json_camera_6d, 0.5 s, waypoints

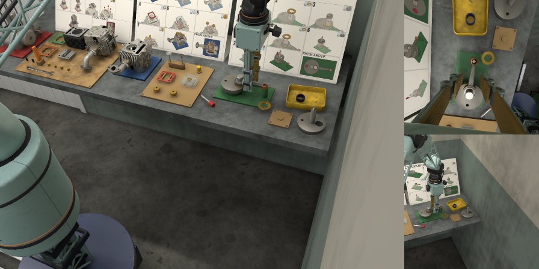R 173 -192 1298, 6 68 73, -39 69 -61, 50. Camera 906, -7 -68 -73
{"arm": {"position": [0.173, -0.192, 1.298], "rotation": [0.920, 0.246, -0.305, -0.387, 0.695, -0.607], "gripper": 0.050}}

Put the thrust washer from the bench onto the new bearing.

{"arm": {"position": [0.185, -0.193, 1.261], "rotation": [0.827, 0.375, -0.419, -0.559, 0.636, -0.533], "gripper": 0.056}}
